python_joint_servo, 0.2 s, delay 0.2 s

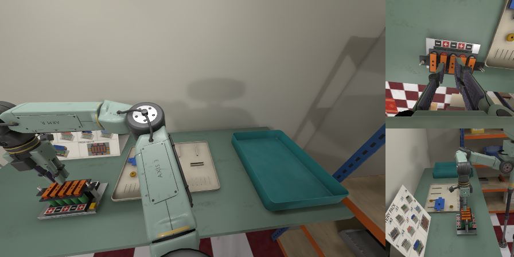R joints -7 110 -88 84 -70 93 86, 579 436 147, 1 1 -100, 10 -100 0, 21. Torso joints 615. Base. Camera 242 -10 561, 81 -10 -58, -12 -99 0
arm.servo_j([-0.119, 1.924, -1.544, 1.470, -1.227, 1.625, 1.506])
arm.gripper.move(0.021)
torso.move(0.615)
base.move(0.000, 0.000, 0.000)

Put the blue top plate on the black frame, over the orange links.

arm.servo_j([0.115, 1.868, -1.479, 1.572, -1.276, 1.652, 0.903])
